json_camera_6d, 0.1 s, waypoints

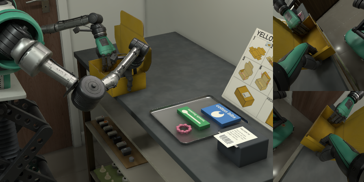R -35 -13 1880, 8 93 37, -46 -29 84, 4, tips 15 38 123, 21 56 125, 5 56 122, -12 57 119, -27 56 108. L -149 -106 2064, 0 85 53, -47 -47 75, 4, tips 15 -39 123, 20 -57 125, 5 -58 123, -13 -59 121, -27 -60 109. Base. Camera 1679, -3 -89 -45
{"right": {"position": [-0.035, -0.013, 1.880], "rotation": [-0.885, 0.239, -0.400, -0.459, -0.295, 0.838], "gripper": 0.004, "thumb": [0.015, 0.038, 0.123], "index": [0.021, 0.056, 0.125], "middle": [0.005, 0.056, 0.122], "ring": [-0.012, 0.057, 0.119], "little": [-0.027, 0.056, 0.108]}, "left": {"position": [-0.149, -0.106, 2.064], "rotation": [-0.885, 0.246, -0.395, -0.465, -0.470, 0.750], "gripper": 0.004, "thumb": [0.015, -0.039, 0.123], "index": [0.020, -0.057, 0.125], "middle": [0.005, -0.058, 0.123], "ring": [-0.013, -0.059, 0.121], "little": [-0.027, -0.060, 0.109]}, "base": [0.000, 0.000, 0.000]}

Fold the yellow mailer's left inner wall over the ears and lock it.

{"right": {"position": [-0.032, -0.013, 1.881], "rotation": [-0.886, 0.231, -0.401, -0.457, -0.296, 0.839], "gripper": 0.000, "thumb": [0.018, 0.066, 0.110], "index": [0.021, 0.045, 0.120], "middle": [0.005, 0.047, 0.117], "ring": [-0.011, 0.051, 0.117], "little": [-0.027, 0.056, 0.108]}, "left": {"position": [-0.147, -0.106, 2.066], "rotation": [-0.885, 0.244, -0.397, -0.466, -0.469, 0.750], "gripper": 0.000, "thumb": [0.019, -0.066, 0.110], "index": [0.020, -0.040, 0.118], "middle": [0.004, -0.049, 0.120], "ring": [-0.013, -0.057, 0.120], "little": [-0.027, -0.060, 0.109]}, "base": [0.000, 0.000, 0.000]}
